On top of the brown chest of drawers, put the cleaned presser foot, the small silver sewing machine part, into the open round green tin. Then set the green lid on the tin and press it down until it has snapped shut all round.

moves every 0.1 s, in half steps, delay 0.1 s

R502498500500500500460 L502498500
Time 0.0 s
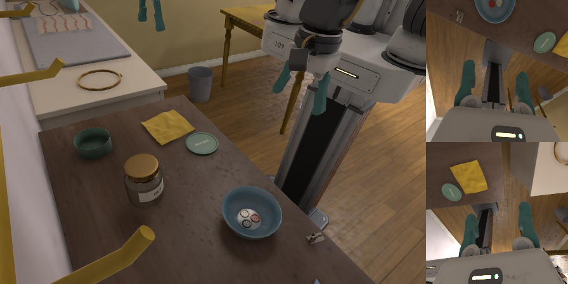C541 R464556426500600500433500575072e529465450 L544560350500600500433500575072e600461380

R509502494500498500460 L511498496
R520506481498494500460 L524498487
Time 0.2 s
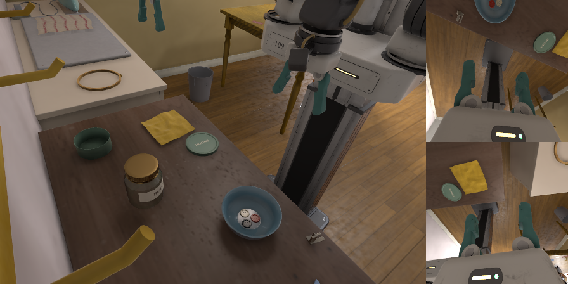C541 R464556426500600500433500574072e529465450 L544560350500600500433500575072e600461380

R538516459496488499460 L545498472
R556526437494482499480 L570500454
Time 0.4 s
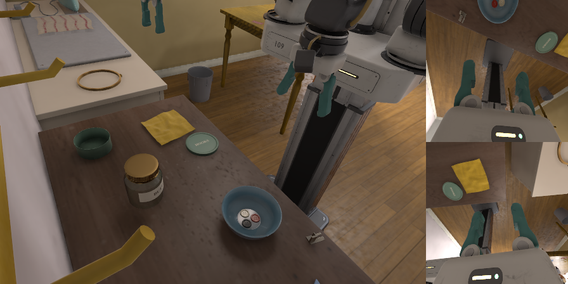C541 R467557423500600499431501573035e529465450 L547560348500600500433500575072e601461380

R571534419494476499500 L590500442
R579538409492472500500 L599500436
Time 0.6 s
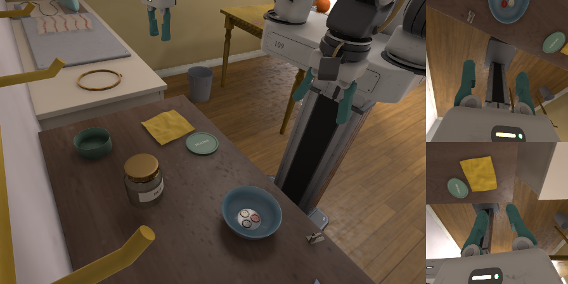C541 R473560416501600497426503567028e530465449 L555560343500600500433500575072e604460380

R582540407491472498500 L602498433
R583542408491472498500 L602498433
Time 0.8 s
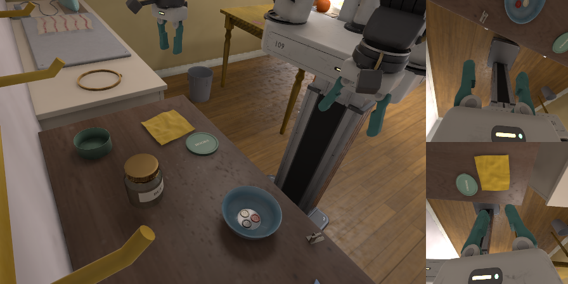C541 R481565406502600495419504559028e531465446 L565560336500600500433499575072e608459381

R581542409490472500500 L599498436
R580542407490472500500 L591498439
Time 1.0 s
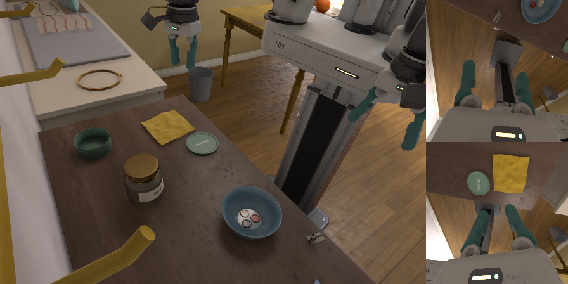C541 R490569396503600492414507550028e530466443 L576560329499600500433499575072e610459380

R582542407490472500500 L574498453
R582542405490470500500 L552500466
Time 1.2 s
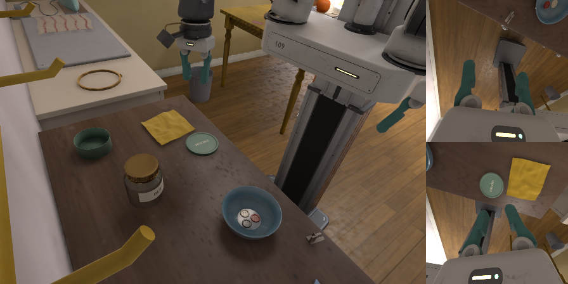C541 R498574386504599489409508541028e529467439 L585560323499600500433499575072e611459379

R580540407488470501500 L529500482
R578540407488472501500 L513498495
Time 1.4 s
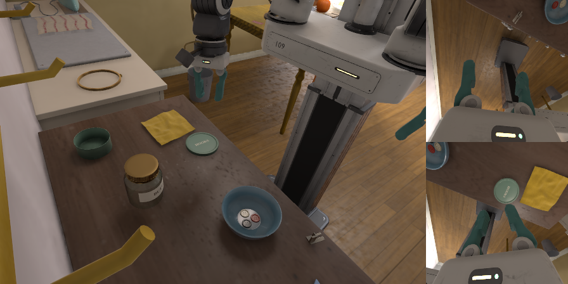C541 R507579376505599486405509531028e528470434 L589560320500600500433499575072e612459378

R580542407488472503500
R581542409488472503500
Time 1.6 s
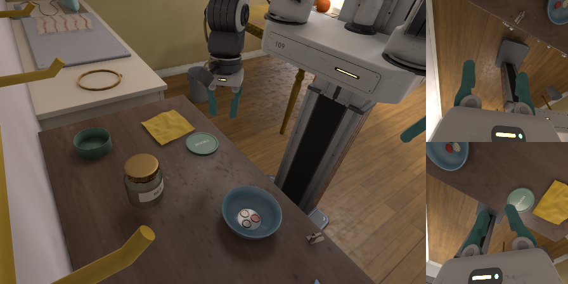C541 R515583366506598483403510520028e527473428 L590560319500600500433500575072e612459377

R580540407488472503500
R580540407488472503500
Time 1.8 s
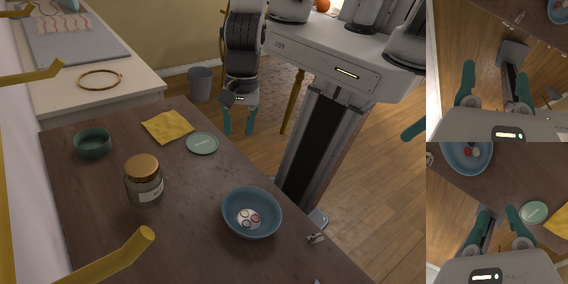C541 R524588357507598480401510510028e528477420 L590560320500600500433500575072e612459378

R578542407489474504500
R578542407487474505500
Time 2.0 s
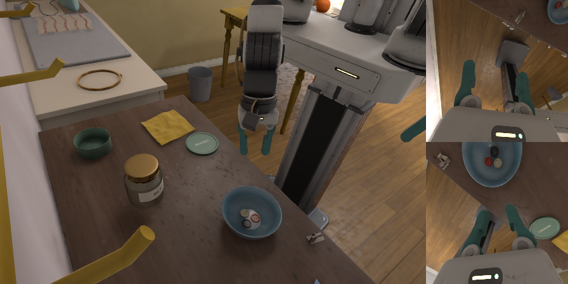C541 R532593346509597478400509499028e530483413 L590560319500600500433500575072e612459378

R578540407487472505500
R579540409487472505500
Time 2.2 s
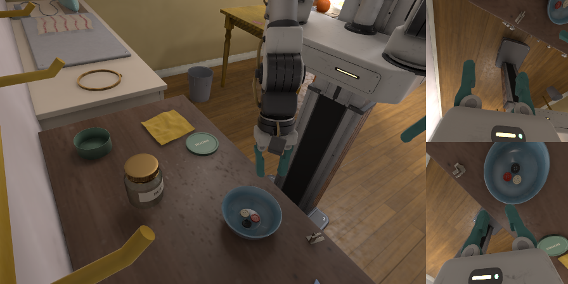C541 R541597336509596475401507489028e534489406 L590560319500600500433500575072e612459378

R575538412487474505500
R570536417489476506500
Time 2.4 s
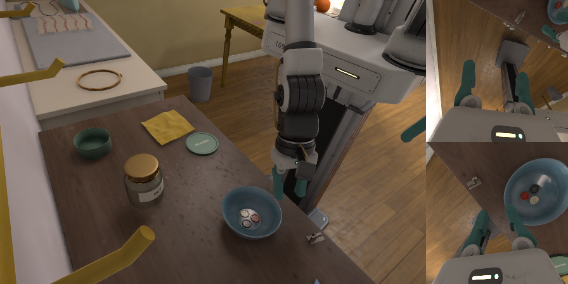C541 R549602327511595472402505479028e537496400 L590560319500600500433500575072e612459378

R555530433491480506500
R537520455493486504500
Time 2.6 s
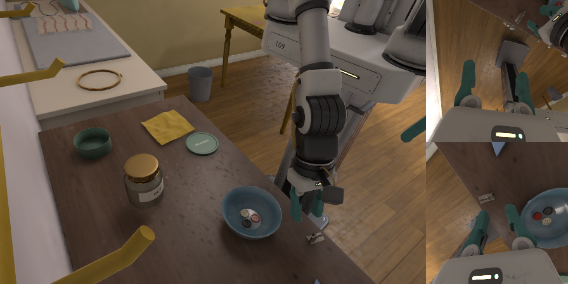C541 R558606317511595470405502469028e544508393 L590560319500600500433500575072e612459378

R519508475
R507500492496498501500
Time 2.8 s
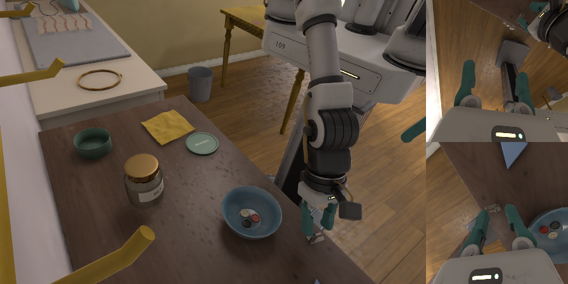C541 R560608314512594469406501467028e545510392 L590560319500600500433500575072e612459378

R500498500
hold
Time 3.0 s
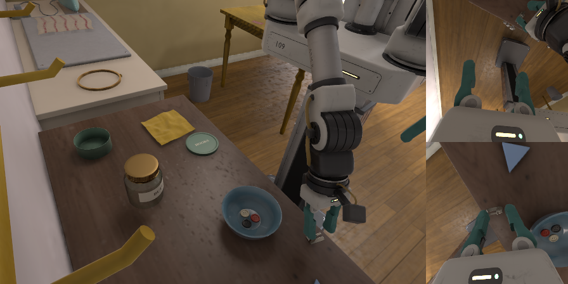C541 R560608313512594468406500466028e546511392 L590560319500600500433500575072e612459378

hold
R498498502
hold
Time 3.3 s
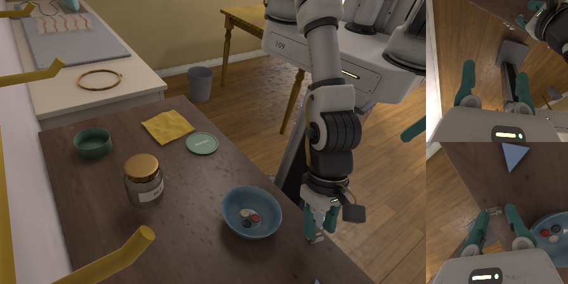C541 R560608313511594468406500466028e546511392 L590560319500600500433500575072e612459378

R499496504
L499496506
R499496504
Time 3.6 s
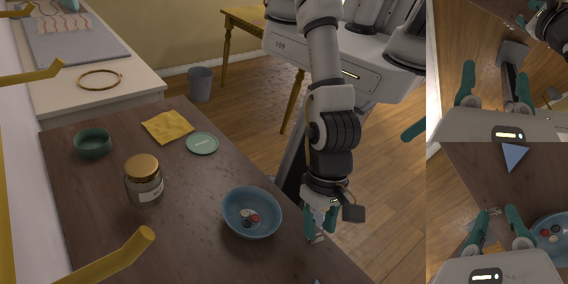C541 R560608313512594468406500466028e545511392 L590560319500600500433500575072e612459378

L501498504
hold
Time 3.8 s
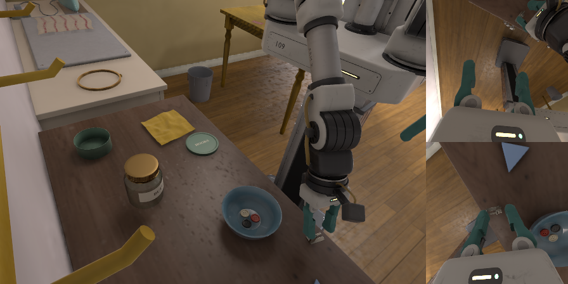C541 R560607314511594468406500466028e545511392 L590559320500600500433500575072e612459378

R500500502
R498508502
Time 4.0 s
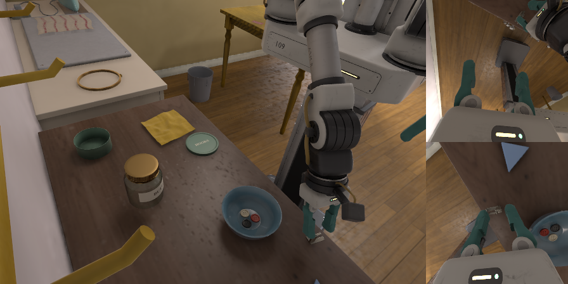C541 R560607314511594468406500466028e545510392 L590560320500600500433500575072e612459378

R499518504
R499528504
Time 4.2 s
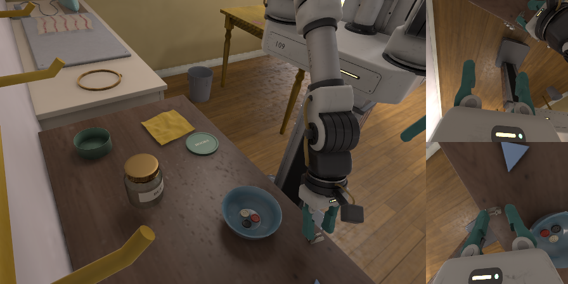C541 R560609314511594468406500466028e545511392 L590560320500600500433500575072e612459378

R500530502
R500522502
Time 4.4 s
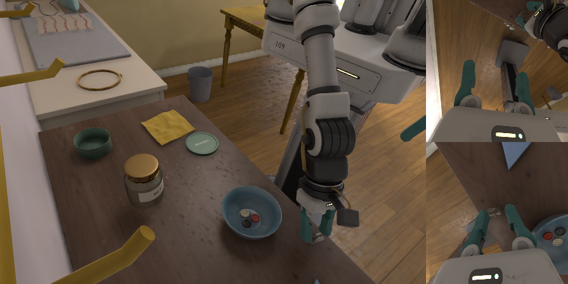C541 R560612314512594468406500466028e545513392 L590560320500600500433500575072e612459378

R501514504
hold
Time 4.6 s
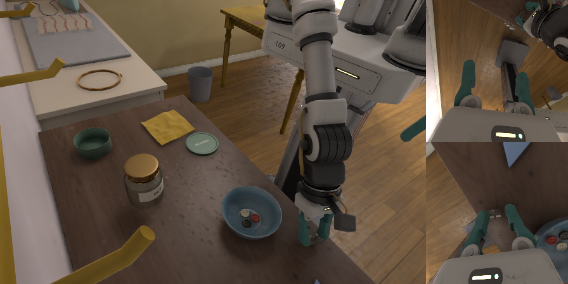C541 R560615314512594468406500466028e546516391 L590560320500600500433500575072e612459378

hold
R498496502498500500472
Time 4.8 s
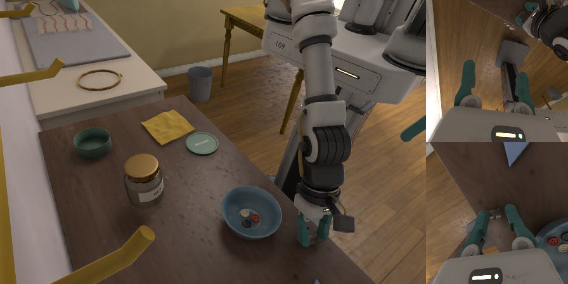C541 R560615314512594468406500466028e546517391 L590560320500600500433500575072e612459378

hold
hold
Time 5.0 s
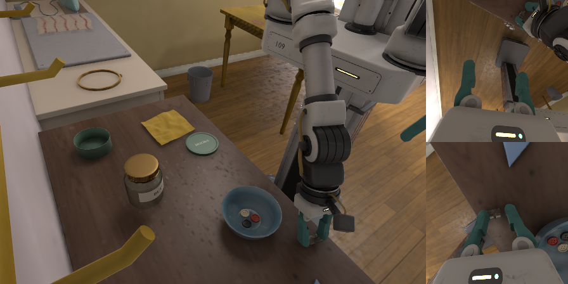C541 R560615314511594467406500466028e546516391 L590560320500600500433500575072e612459378

hold
hold
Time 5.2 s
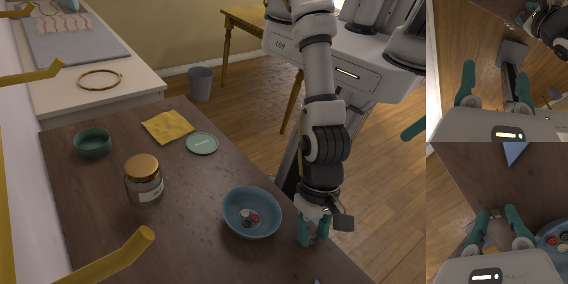C541 R560615314511594467406500466027e546516391 L590560320500600500433500575072e612459378

hold
hold
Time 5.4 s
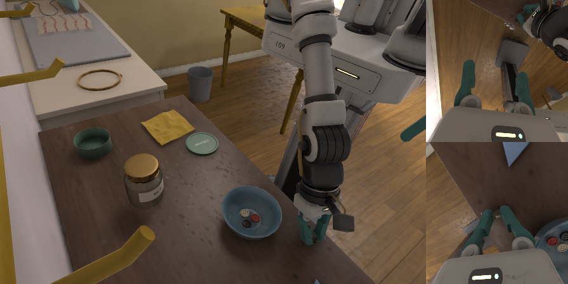C541 R560615314511594467406500466011e546516391 L590560320500600500433500575072e612459378

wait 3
R503498503
hold
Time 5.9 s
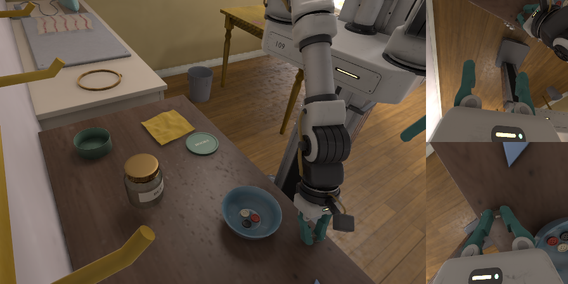C541 R560615314511594467406500466011e546516391 L590560320500600500433500575072e612459378

hold
R500496502
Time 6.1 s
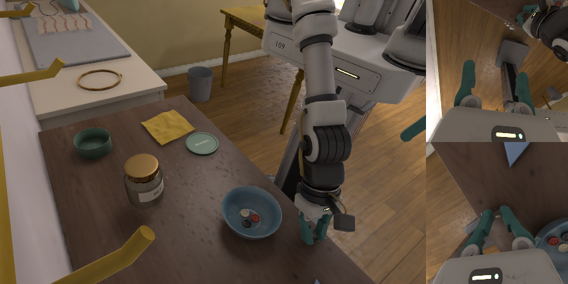C541 R560615314511594467406500466011e546516391 L590560320500600500433500575072e612459378

R498488502
R495478505
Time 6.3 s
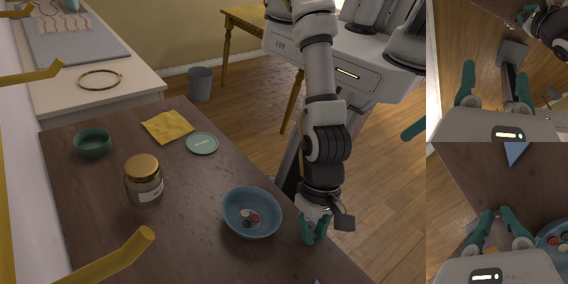C541 R560615314511594467406500466011e546516391 L590560320500600500433500575072e612459378

R482462512502504500500
R465446520502508500500
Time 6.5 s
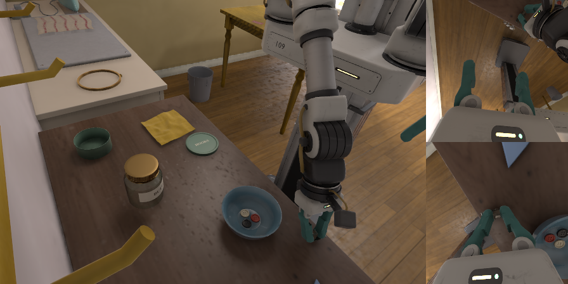C541 R559612314511594467406500467011e545514391 L590560320500600500433500575072e612459378

R439440532502512500500
R417440542502518502500
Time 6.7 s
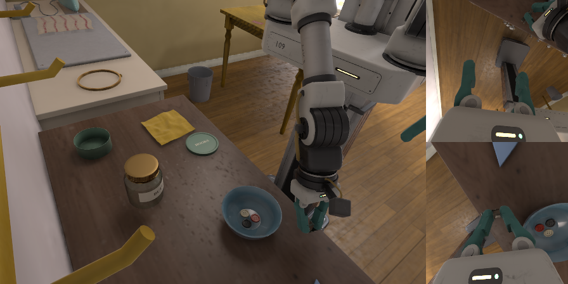C541 R555606316510594467405500470011e543509393 L590560320500600500433500575072e612459378

R402450550504522501500
R393464556504524499500
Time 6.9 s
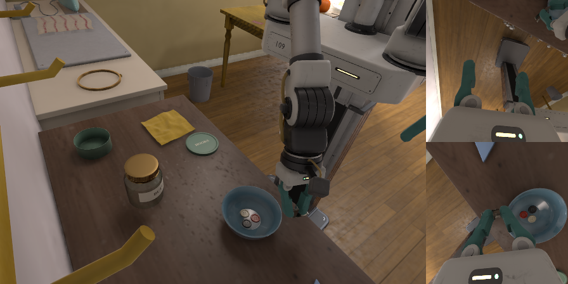C541 R545600321507594467403500477011e540502396 L590560320500600500433500575072e612459378

R389484557504524499500
R384496558504526501500
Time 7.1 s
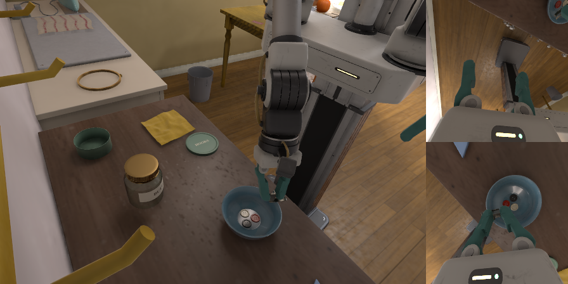C541 R534597326505595468401500486011e535496401 L590560320500600500433500575072e612459378

R384502560502526502500
R386504559502526500500
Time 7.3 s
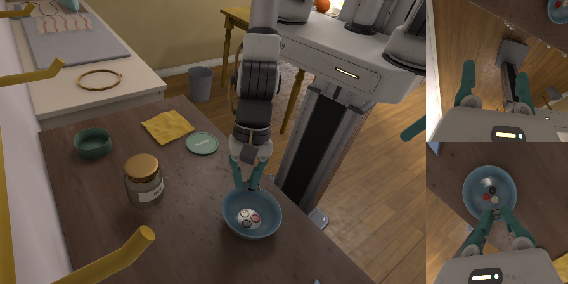C541 R519597334501595469400500497011e528494406 L590560320500600500433500575072e612459378

R384504560502526500500
R384504560500526502500
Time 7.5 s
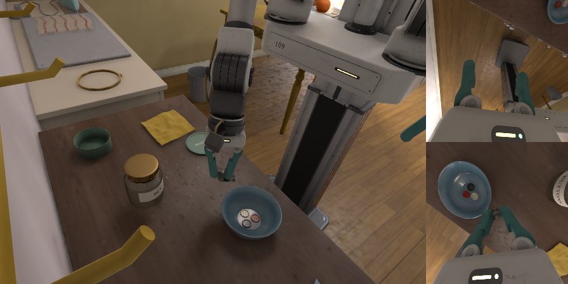C541 R510598338499595470400501505011e525493408 L590560320500600500433500575072e612459378

R384504560500526502500
R384504560500526502500
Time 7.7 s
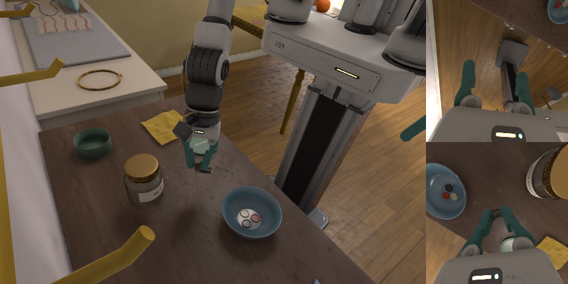C541 R497598344496595470401500514011e520494411 L590560320500600500433500575072e612459378

R386504557498526502500
R386502557498526502500
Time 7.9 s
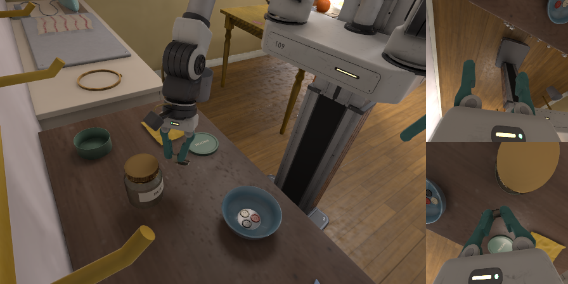C541 R485599350493595471403500523011e516495415 L590560320500600500433500575072e612459378

R386504559498526500500
R386504559498526500500
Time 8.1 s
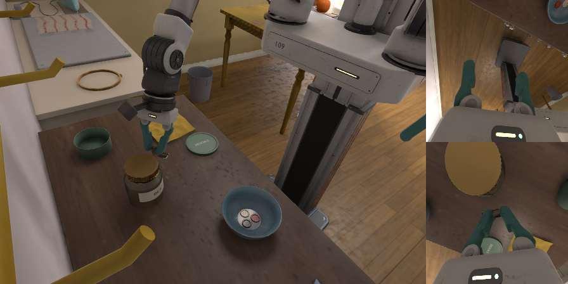C541 R473600356490595471405499532011e511496419 L590560320500600500433500575072e612459378

R386504557498526502500
R388502557497526503500
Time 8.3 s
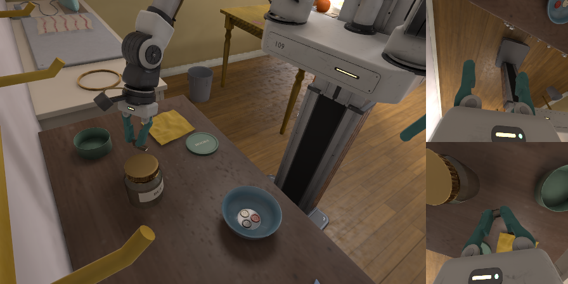C541 R461600362487595471409500541011e507499422 L590560320500600500433500575072e612459378

R393502554497526503500
R402502550497522503500
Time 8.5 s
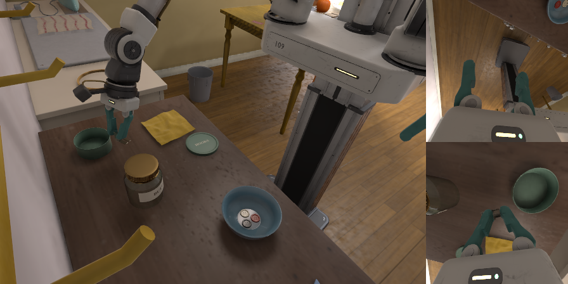C541 R448601368484595472413500550011e503503425 L590560320500600500433500575072e612459378

R428500538498516502500
R456500524498510502500
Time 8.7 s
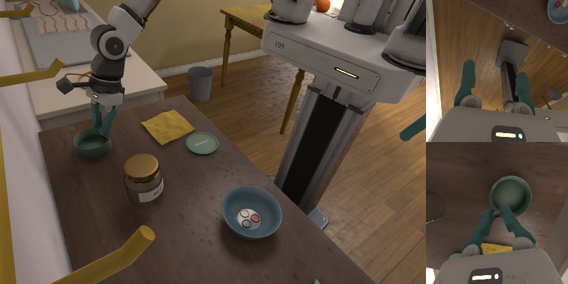C541 R437601373481594472418500557011e499510429 L590559320500600500433500575072e612459378

R482498510498506502500
hold
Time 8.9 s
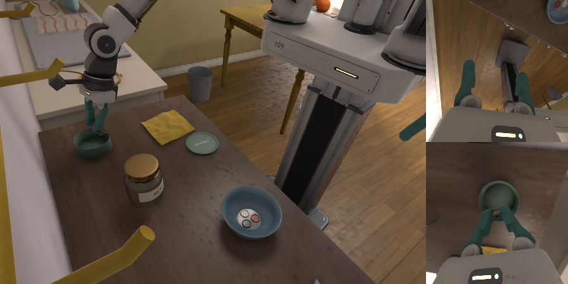C541 R435602375480594473419500559011e499511429 L590559320500600500433500575072e612459378

hold
hold
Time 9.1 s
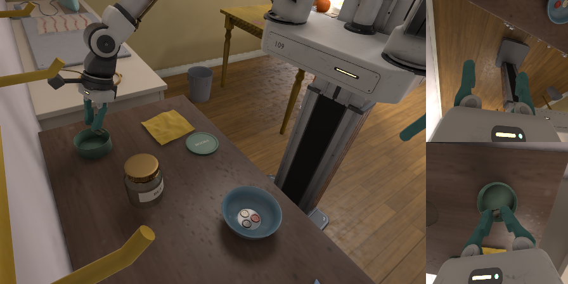C541 R434601375479594472419500559011e499511429 L590559320500600500433500575072e612459378

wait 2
R504498499
hold
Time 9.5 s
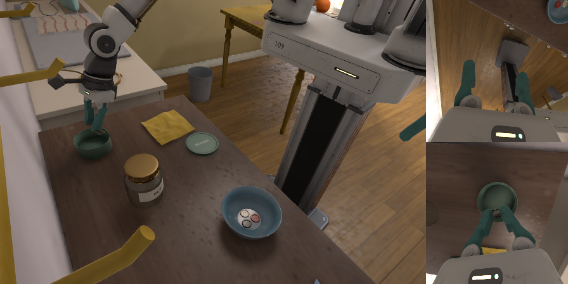C541 R434601375479594472419500559011e499511429 L590560320500600500433500575072e612459378

hold
hold
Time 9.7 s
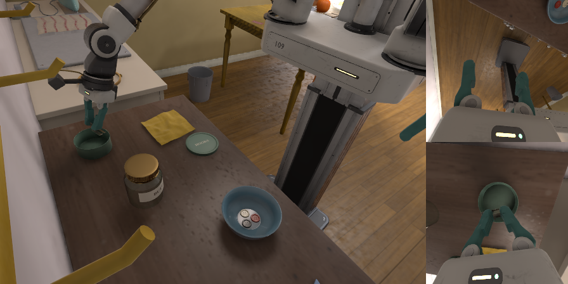C541 R435601374479594472419500559011e499511429 L590560320500600500433500575072e612459378

R497508497
R494520493
R494534491500500500500
